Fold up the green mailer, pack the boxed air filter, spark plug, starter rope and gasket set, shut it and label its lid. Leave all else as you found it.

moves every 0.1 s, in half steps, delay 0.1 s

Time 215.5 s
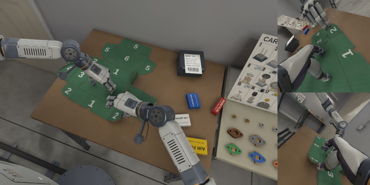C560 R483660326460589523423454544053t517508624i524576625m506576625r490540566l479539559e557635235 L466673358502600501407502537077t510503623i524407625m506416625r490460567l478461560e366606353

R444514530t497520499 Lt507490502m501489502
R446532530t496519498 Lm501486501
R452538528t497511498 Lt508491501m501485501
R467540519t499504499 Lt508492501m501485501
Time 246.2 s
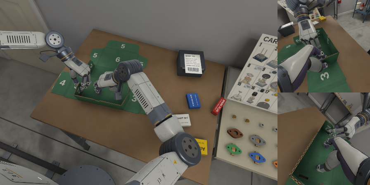C560 R473673351500600502403500524075t515501624i524591625m507592625r490540565l478539559e539635279 L442667355492593466403500523002t517463625i527447626m505447625r490457556l478458551e352595351

L498458480529500492500t499522499i499476499m500480500r501503503l500501503
L496458480529500492500t499517500i499483500m500482500r500502506
L499456482528500494500t499510500i498489500m501488500r500501504l501502506e469452484
L499458486528500494500i497497500l500500503e475450484
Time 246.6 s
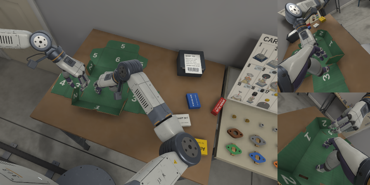C560 R473673351500600502403500524075t515501624i524591625m507592625r490540565l478539559e539635279 L441659352496598483403500523037t516480624i527427625m505429625r490460559l478459553e346589349

L493464492525500492500r500500502l500499503e473460482
L467484515515500485500r500500502l500500502e439498471
L437510537500498476500r500500502l501501503
L416528555492496471500r500500502
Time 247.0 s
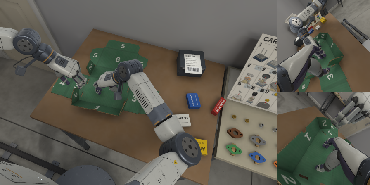C560 R474673351500600502403499524075t515502624i524591625m507593625r490540565l478539559e539635279 L439652351502600499403503523043t515482625i524424625m506424625r490460563l478460558e339582345

L412532557491496469500r500500502
L416530557494498470500r500500502
L420536552494498470500e444544452
L431550546494498474500e465542465
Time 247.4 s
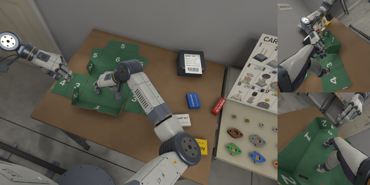C560 R473673351500600502403499524075t515501624i524591625m507592625r490540565l478539559e539635279 L421657361525597495405526520043t515482625i524424625m506424625r490460566l479461560e318598332

L451562534494498480500e484540481
L474550520497500488500e495528492
hold
L502506506500500500500
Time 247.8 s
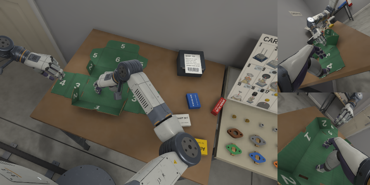C560 R473673351500600502403499524075t515501624i524591625m507592625r490540565l478539559e539635279 L413666367537593492409538518043t515482625i524424625m506424625r490460566l479461560e316603329

hold
hold
hold
L502512502
L502520500
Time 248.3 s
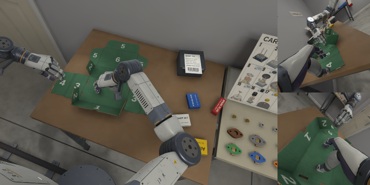C560 R473673351500600502403499524075t515501624i524591625m507592625r490540565l478539559e539635279 L413666367537593493409538518043t515482625i524424625m506424625r490460566l479461560e316603329

L502530500
L504530502
L514522501
L522510498
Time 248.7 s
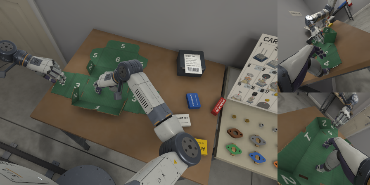C560 R473673351500600502403500524075t515501624i524591625m507592625r490540565l478539559e539635279 L413671366537593493409538518043t516482624i524424625m506424625r490460566l479461560e317605330

L520506498
L514504501
L510492501498502498500t500498500
L510478501498502496500t500497500e496506494
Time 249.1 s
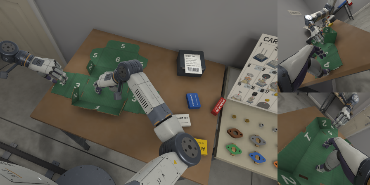C560 R473673351500600502403499524075t515501624i524591625m507592625r490540565l478539559e539635279 L415670365536593493409537518046t515485625i524424625m506424625r490460566l479461560e318605330

L512464501498502494500t500495499e493502492
L514460501498500494500t499493499e494494494
L522460498498500494500t500492499
L528464498498500494500t500490499
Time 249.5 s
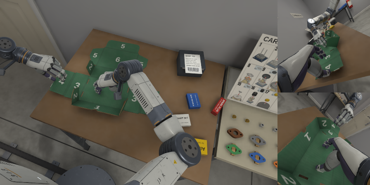C560 R473673351500600502403499524075t515501624i524591625m507592625r490540565l478539559e539635279 L416664365539592492410540518049t515488624i524424625m506424625r490460566l479461560e317605329

L532466497497500492500t500488499
L536472495497500492500t500486499
L542478495t500485499
L540484495497502492500t500485499
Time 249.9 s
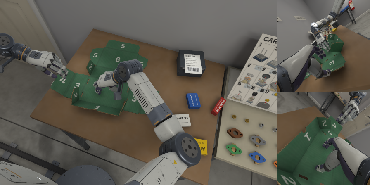C560 R473673351500600502403500524075t515501624i524591625m507592625r490540565l478539559e539635279 L421657364542590491412543517049t515488624i524424625m506424625r490460566l479461560e317603330

L508500503497502490500t500484499
L467514513497502488500t500489499
L435518521497502488500t500496499e471524466
L429520522497502488500t500506501e473528466
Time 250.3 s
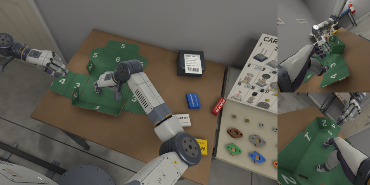C560 R474673351500600502403500524075t515502624i524591625m507593625r490540565l478539559e539635279 L420656364547588490414548518033t515472623i524424625m506424625r490460566l479461560e317604329

L445538516497502490500t500509501e484538473
L465554513497502492500t500509501e497540486
L485546509e501532492
L496524506498500498500e502514498
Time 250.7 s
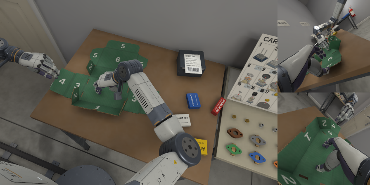C560 R473673351500600502403500524075t515501624i524591625m507592625r490540565l478539559e539635279 L409664367553584488418554519042t515481624i524424625m506424625r490460566l479461560e313612324

L502506504
hold
hold
L506510504t500495500i500505500m500505500
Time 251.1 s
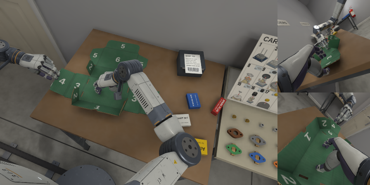C560 R473673351500600502403500524075t515501624i524591625m507592625r490540565l478539559e539635279 L409664367553584488418554518043t515482624i524424625m506424625r490460566l479461560e313613324

L510516501500502502500
L514522501t500495500i500505500m500505500e508518503
L514522501500502504500t500496500i500505500m500505500e508520501
L514522501t500496500i500505500m500505500
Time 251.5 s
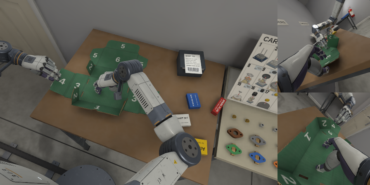C560 R473673351500600502403500524075t515501624i524591625m507592625r490540565l478539559e539635279 L411667366552584488418554519033t515477624i524429625m506429625r490460566l479461560e314614324

L512518501500502504500i500505500m500505500
L510514501t500496500i500505500m500505500
Lt500496500i500505500m500505500
Lt500496500i500505500m500505500
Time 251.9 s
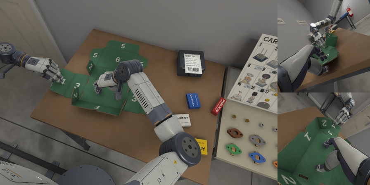C560 R473673351500600502403499524075t515501624i524591625m507592625r490540565l478539559e539635279 L412669366550585487417552520022t515473624i524436625m506436625r490460566l479461560e316617325

Lt500496500i500505500m500505500
Lt500496500i500505500m500505500
Lt500496500i500505500m500505500
Lt500496500i500505500m500505500
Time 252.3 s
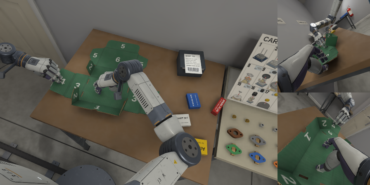C560 R473673351500600502403500524075t515501624i524591625m507592625r490540565l478539559e539635279 L412669366550585487417552520010t515467624i524443625m506443625r490460566l479461560e316617325

Lt500495500i500505500m500505500
Lt500497500i500506500m500505500
Lt501489496i498505498m499505497r500500499l500500499
Lt502476490i497510494m499510493r500500497l500500497
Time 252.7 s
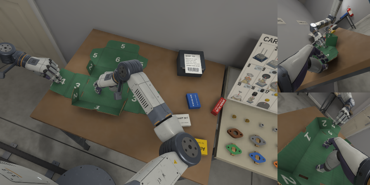C560 R473673351500600502403499524075t515501624i524591625m507592625r490540565l478539559e539635279 L412669366550585487417552520004t515466625i524447626m506446626r490460566l479461560e316617325

Lt504468484i496513492m499514490l501500497
Lt504472487i497514493r500500497
L500504506i496515493m500517491r500500497l501499498
L506498506498498496500t504474488l501500498
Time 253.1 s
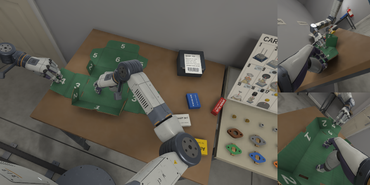C560 R474673351500600502403500524075t515502624i524591625m506592625r490540565l478539559e539635279 L413669365551585487418553521000t515461623i524447625m501445625r490460562l479461557e316617325

L516488503r500500497l500500498e500510496
L528480498501500510500l500500498
L540476497506500528500t503474488r500499497l500500498
L546478494509500537500
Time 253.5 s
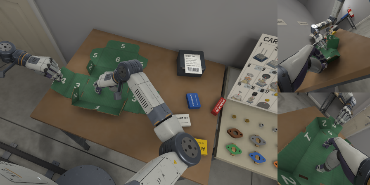C560 R473673351500600502403499524075t515501624i524591625m507592625r490540565l478539559e539635279 L416665365547588488415548521000t515460623i519448624m504448624r490460559l479460554e317616326

L546484494509500541500t502475488m501514492r500499498l500499498
L542492495509500541500
L540496495509500541500
L540500495509500541500i500515494r500499499l500499499
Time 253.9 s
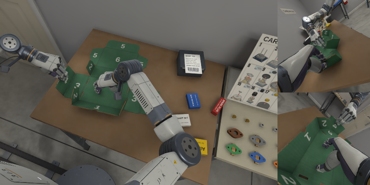C560 R473673351500600502403499524075t515501624i524591625m507592625r490540565l478539559e539635279 L423662363522597494405523523000t515459622i519447624m506448625r490459557l478459552e322611333

L542502495509500543500
L544506495511500543500t501477489i501515493r499499499
L542508497511500541500e566472547
L540506497509500535500e568472543
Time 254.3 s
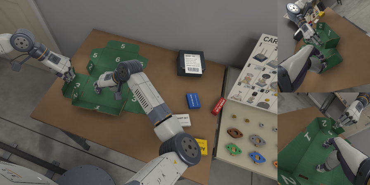C560 R473673351500600502403499524075t515501624i524591625m507592625r490540565l478539559e539635279 L429662362494600501403494524000t515459622i523448625m507448625r490458556l478458551e333606342

L536498495507500532500i497513494m498515491r500499500
L528478496
L520458498500500504500
L518446501497500490500t500478490i498515493
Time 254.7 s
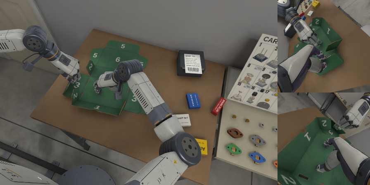C560 R473673351500600502403499524075t515501624i524591625m507592625r490540565l478539559e539635279 L433660361481598504405480523000t515459622i522447625m507447625r490457556l478458551e341602347

L522444498497500486500
L534452495
L546462492498500498500i496513494m497516490
L555476490500500506500
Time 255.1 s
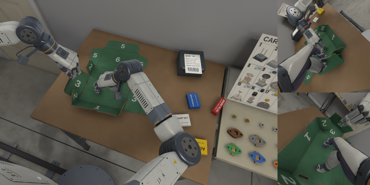C560 R473673351500600502403499524075t515501624i524591625m507592625r490540565l478539559e539635279 L438649360487599503404487523000t515459622i525448625m507447625r490457556l478458551e343599348

L557484489501500510500e562478523
L542492493501500510500
hold
hold
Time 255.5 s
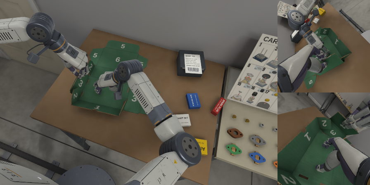C560 R474673351500600502403500524075t516501624i524591625m507592625r490540565l478539559e539634279 L446646358482598504404481523000t515459622i523447625m507447625r490457556l478458551e352596351

hold
Lt500489496i498507497m498508495
L504500504t499500500i500501500m500501500
L508490501t500502500i500498500m500498500
L514478501t500504500i500496500m501496500
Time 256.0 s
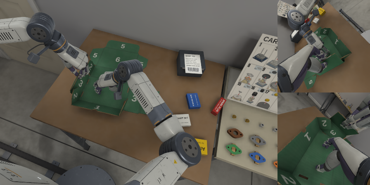C560 R473673351500600502403500524075t516501624i524591625m507592625r490540565l478539559e539635279 L445646358482598504404481523000t515461623i523446626m507446626r490457556l478458551e352596351

L518470501t500510500i500490500m500488499r500501502l500501501
L519476509t500524501i500482500m500480500r500501504l500501504
L513500541492500495500t500519501i500484500m499482500l500501503
L508528580485500489500t500510501i500488500r500501506l501501505
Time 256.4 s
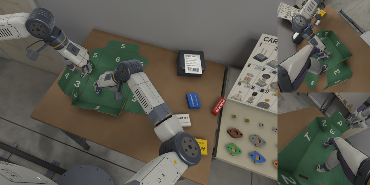C560 R473673351500600502403500524075t515501624i524591625m507592625r490540565l478539559e539635279 L448641357482598504404481523022t515472623i523436625m507435625r490458558l478459553e354594352

L504548604479498488500r500501505
L503552608477498488500r500501505l500500503
L505552608479498486500r500500502l500500502e541538505
L504548598481498487500r500500502
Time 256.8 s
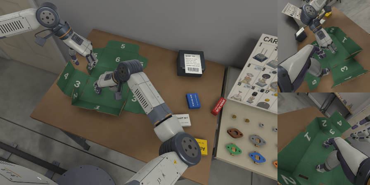C560 R473673351500600502403500524075t515501624i524591625m507592625r490540565l478539559e539635279 L449647373489599492403491524043t515482624i523425625m506424625r490459564l478460558e358601352

L503534568487498491500
Ll501500501
hold
hold
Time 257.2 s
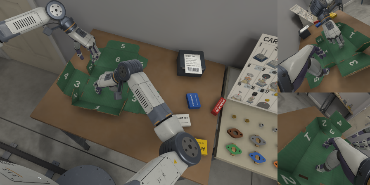C560 R473673351500600502403500524075t516501624i524591625m507592625r490540565l478539559e539635279 L449653386496598482403501523043t515482624i523424625m506424625r490459566l478460559e366606353

hold
hold
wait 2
L502516504t500495500i500505500m500505500
L502528502
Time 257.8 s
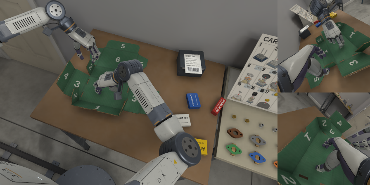C560 R473673351500600502403500524075t515501624i524591625m507592625r490540565l478539559e539635279 L449653385496598483403500523043t515482624i523425625m506424625r490459566l479460559e365606353

L500538500t500495500i500505500m500505500
L500538498t500496500i500505500m500505500
L500538498500500502500t500496500i500505500m500505500
L502536500t500496500i500505500m500505500
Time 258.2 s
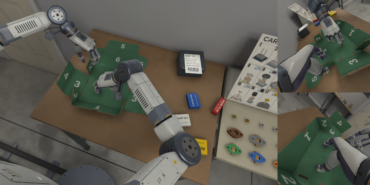C560 R473673351500600502403500524075t515501624i524591625m507592625r490540565l478539559e539635279 L449659385496598483403500523030t515476624i523432625m506431625r490459566l479460559e365610352

L502526502t500496500i500505500m500505500
L502514504500500500500t500496500i500505500m500505500
L502504504t500496500i500505500m500505500
Lt500496500i500505500m500505500
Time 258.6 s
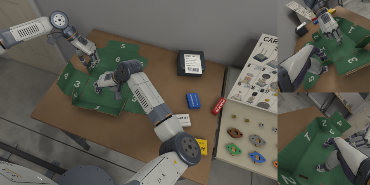C560 R473673351500600502403500524075t515501624i524591625m507592625r490540565l478539559e539635279 L449663384496599483403500523019t515471624i523438626m506437625r490459566l479460559e365611352

Lt500496500i500505500m500505500
L504504504t500495500i500506500m500505500
Lt500495500i500506500m500505500
Lt500495500i500506500m500505500
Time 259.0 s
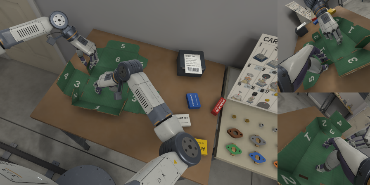C560 R473673351500600502403500524075t515501624i524591625m507592625r490540565l478539559e539635279 L449663384496599483403500523009t515467624i524443626m506443625r490459566l479460559e365611352

Lt500495500m500505500
Lt500495500m500504500
Lt501490496i499506497m500504497r500500499l500500499
Lt502480491i497511495m499508494r500500497l500500497
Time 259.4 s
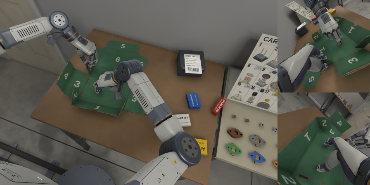C560 R473673351500600502403500524075t515501624i524591625m507592625r490540565l478539559e539635279 L449663384496599483403500523000t515463625i524448626m506448626r490459566l479460559e365611352

L504504504t503472486i496514493m499512492
L504502502502500500500r500500497
L502498496516500499500t503474488i496514494r500500497l501499498
L497496486530500498500l501499498
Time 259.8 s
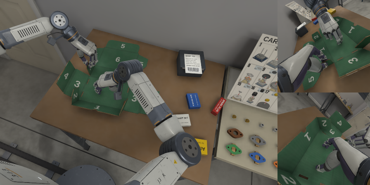C560 R473673351500600502403500524075t515501624i524591625m507592625r490540565l478539559e539635279 L449663384496599484403500523000t515461624i523449625m509449624r490460563l479460557e365611352

L496494478540502499500r500500497l501499498e441478493
L498494476542502501500t504474488r500500497l500500498e447474492
L498498476542504503500e457472493
L498500476540504503500r500499497l500500498e463478493
